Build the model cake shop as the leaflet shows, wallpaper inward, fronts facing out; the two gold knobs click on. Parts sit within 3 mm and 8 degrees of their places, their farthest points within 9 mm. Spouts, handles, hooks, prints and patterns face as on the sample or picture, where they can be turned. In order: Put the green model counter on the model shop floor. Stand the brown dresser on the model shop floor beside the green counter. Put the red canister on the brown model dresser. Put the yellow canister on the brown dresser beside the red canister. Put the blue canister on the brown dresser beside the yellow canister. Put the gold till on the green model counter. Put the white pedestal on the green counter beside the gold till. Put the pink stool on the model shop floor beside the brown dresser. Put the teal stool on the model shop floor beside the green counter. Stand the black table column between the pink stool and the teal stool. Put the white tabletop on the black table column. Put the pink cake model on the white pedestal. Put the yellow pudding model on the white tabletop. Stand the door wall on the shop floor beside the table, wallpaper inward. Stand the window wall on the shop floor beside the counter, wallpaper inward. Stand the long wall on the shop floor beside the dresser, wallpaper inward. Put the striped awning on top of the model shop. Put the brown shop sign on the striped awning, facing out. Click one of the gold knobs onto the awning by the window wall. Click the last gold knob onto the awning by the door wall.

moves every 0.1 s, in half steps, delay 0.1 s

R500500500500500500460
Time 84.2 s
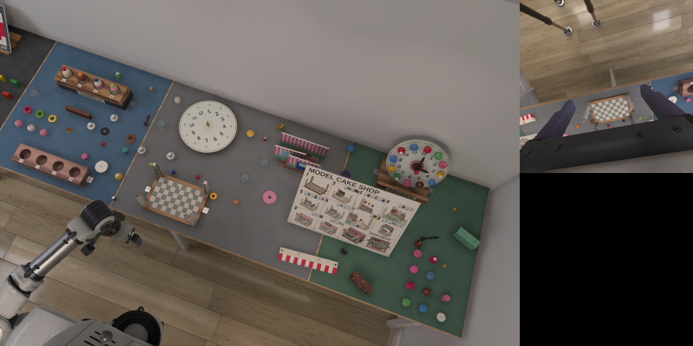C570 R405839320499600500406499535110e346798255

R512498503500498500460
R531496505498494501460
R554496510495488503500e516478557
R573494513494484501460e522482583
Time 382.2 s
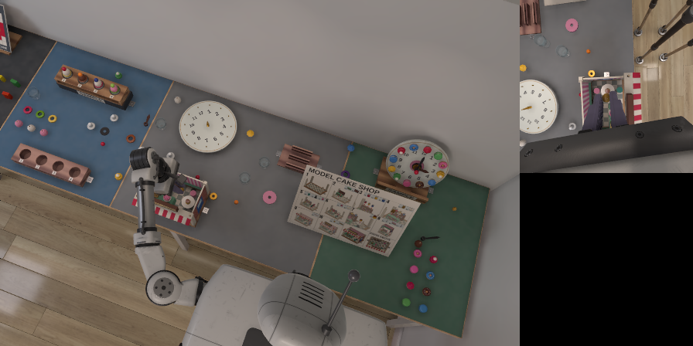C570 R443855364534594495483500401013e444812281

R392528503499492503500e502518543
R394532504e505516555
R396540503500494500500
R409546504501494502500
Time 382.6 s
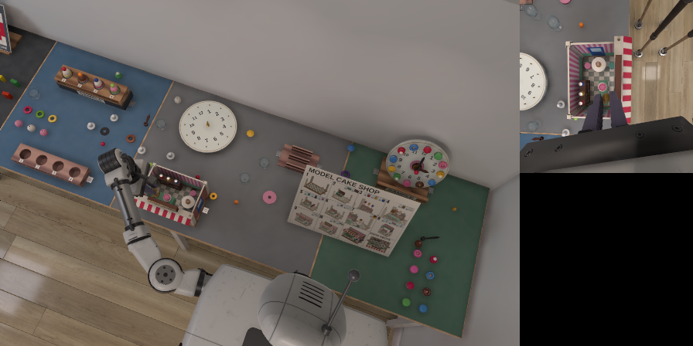C570 R420860364534594496488500401013e445816290

R429552504
R457546502499498503500
R479540503
R493524503
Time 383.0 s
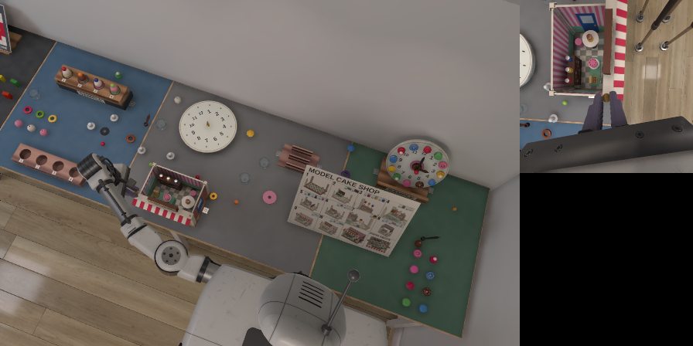C570 R404869365534594497491500400013e447822303

hold
hold
hold
hold
R501504502
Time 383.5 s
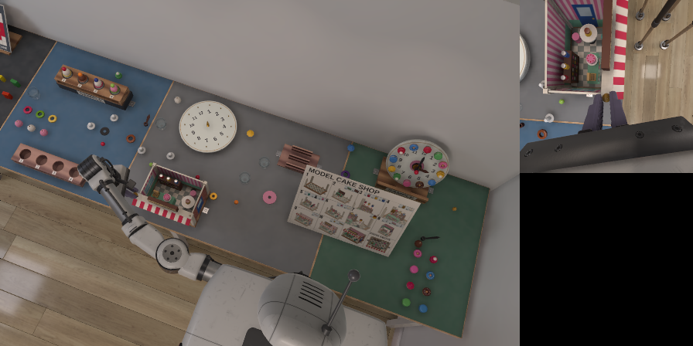C570 R403872365534594497491500400013e448823304

R503508501
R503510501
R500508500
R500508500
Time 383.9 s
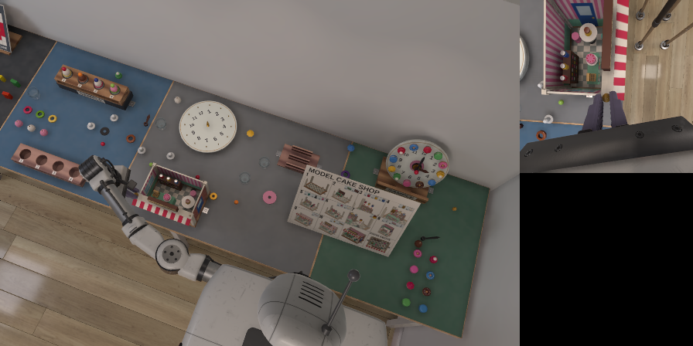C570 R404874365534594497491500400013e447824303

R500510500
R500510500
R500510500
R500510500
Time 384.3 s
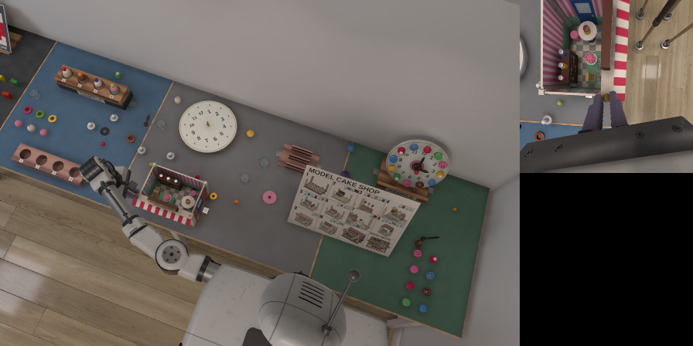C570 R404876365534594497491500400013e447825303

R500510500
R500500500
hold
hold
hold
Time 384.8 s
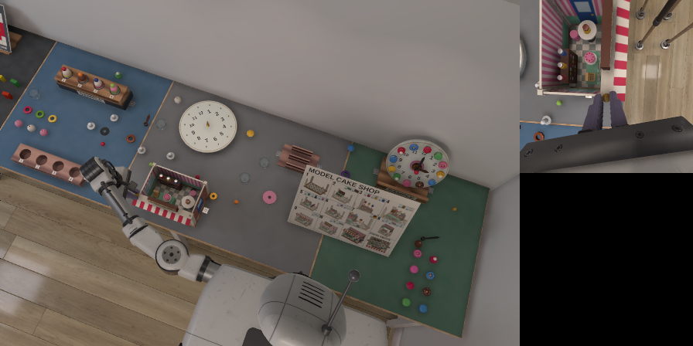C570 R404876365534594497491500400013e447825303

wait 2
R500504500
R500508500
R500512500
R500516500
R500520500
R500522500
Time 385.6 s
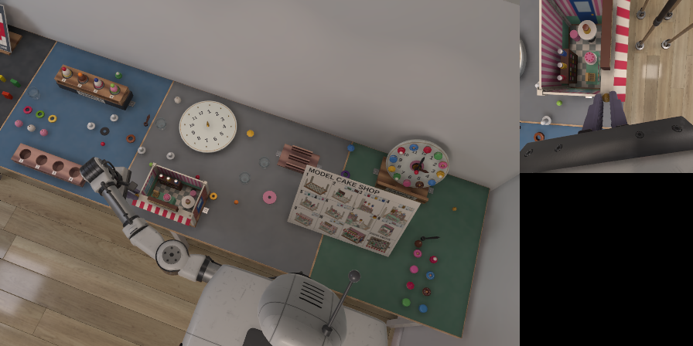C570 R404877365534594498491501400013e447826303

hold
hold
R500518500
R500510500
R500504500
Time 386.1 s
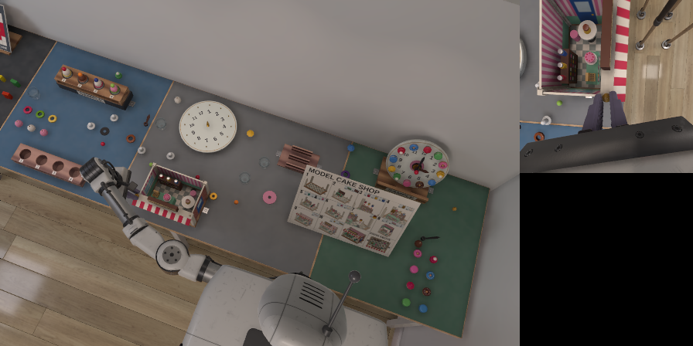C570 R404877365534594497491501400013e447826304

R500500500
R500498500
hold
hold
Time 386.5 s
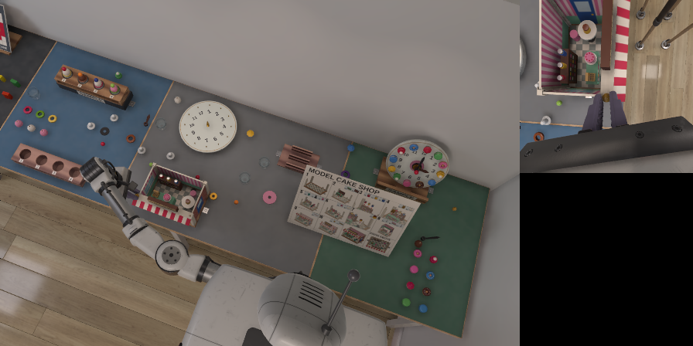C570 R404877365534594497491500400013e447826303

R500498500500500500513
hold
hold
hold
hold
